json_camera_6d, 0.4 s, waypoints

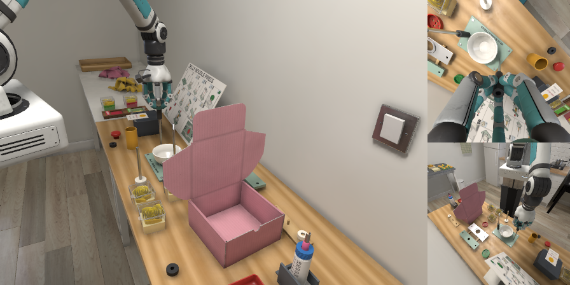R -204 -139 1104, -2 90 43, -18 -43 89, 15, tips 0 -16 146, 14 -4 146, 9 12 146, -9 13 146, -14 -5 146. Base. Camera 606, 3 -89 -46
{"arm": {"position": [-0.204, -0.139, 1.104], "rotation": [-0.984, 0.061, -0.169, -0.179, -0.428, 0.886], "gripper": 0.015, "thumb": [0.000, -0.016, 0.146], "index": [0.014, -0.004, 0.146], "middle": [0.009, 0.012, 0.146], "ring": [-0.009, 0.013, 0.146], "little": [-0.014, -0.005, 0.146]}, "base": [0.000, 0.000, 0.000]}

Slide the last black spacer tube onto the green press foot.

{"arm": {"position": [-0.206, -0.110, 1.121], "rotation": [-0.972, 0.203, -0.121, -0.169, -0.242, 0.955], "gripper": 0.000, "thumb": [0.000, -0.008, 0.142], "index": [0.003, 0.000, 0.139], "middle": [0.003, 0.003, 0.140], "ring": [-0.006, 0.005, 0.141], "little": [-0.002, -0.001, 0.139]}, "base": [0.000, 0.000, 0.000]}
